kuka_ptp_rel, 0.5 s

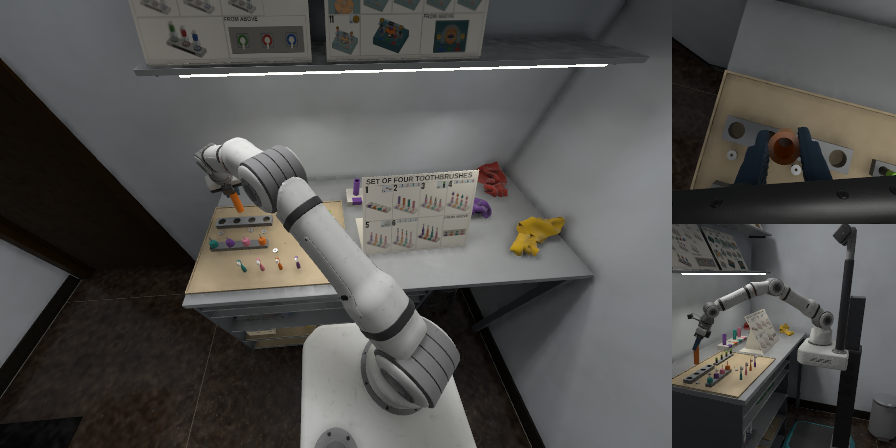R joints -42 55 60 -12 44 -152, 663 498 169, 36 14 -92, 35 -94 0, 27. Torso joints 583. Base. Camera 0 145 759, 63 -4 -77, -7 -100 0

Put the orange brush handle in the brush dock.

PTP_REL {A1 7.75, A2 -8.36, A3 14.48, A4 -3.87, A5 -5.23, A6 7.22}
GRIP(0.0)
